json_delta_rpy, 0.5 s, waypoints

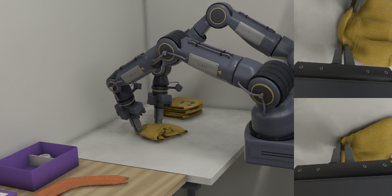R 591 -76 800, 3 15 -99, -87 49 5, 8. L 628 21 801, -12 -36 -92, -97 22 3, 5. Base. Camera -308 1589 1362, 48 -85 -23, -87 -48 -5

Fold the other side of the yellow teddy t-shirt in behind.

{"right": {"position": {"x": -7.2, "y": 0.6, "z": 8.0}, "rotation": {"roll": -0.9, "pitch": -0.4, "yaw": 2.3}, "grip": 0.06}, "left": {"position": {"x": -8.2, "y": 2.4, "z": 6.0}, "rotation": {"roll": 0.7, "pitch": -0.2, "yaw": -0.4}, "grip": 0.00}, "base": {"forward": -0.4, "left": 0.0, "turn_left": 0.0}}
